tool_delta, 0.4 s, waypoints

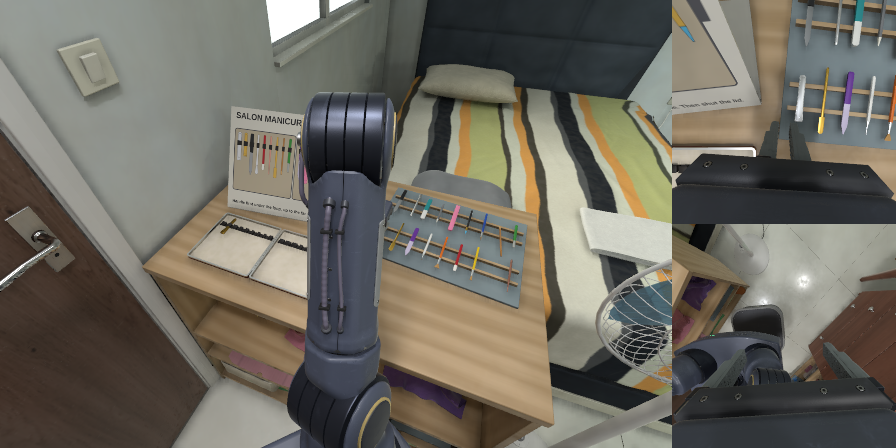R 349 338 -218, 0 100 0, 39 0 -92, 110. L 88 592 591, 13 96 26, 90 0 -44, 15. Base. Head 67 44. Camera 660, 0 70 72, 100 0 0

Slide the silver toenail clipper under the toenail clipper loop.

R499500500500500500500 L512526508500500500500 B500500500
